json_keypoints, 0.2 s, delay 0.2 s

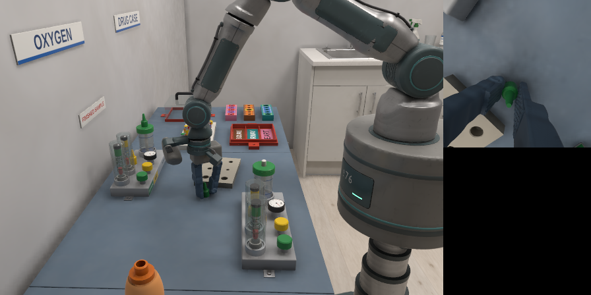R 565 -139 14, -1 0 -100, 99 17 -1, 20. Base. Camera 722 763 549, -22 -89 -40, -97 24 -2
{"arm": {"points": [565.8, -138.7, 134.0, 544.8, -142.1, 14.2, 584.6, -135.4, 13.8]}, "base": [0.0, 0.0, 0.000]}

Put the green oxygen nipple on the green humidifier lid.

{"arm": {"points": [558.3, -132.9, 201.9, 547.4, -134.7, 82.0, 567.1, -131.4, 81.9]}, "base": [0.0, 0.1, 0.000]}
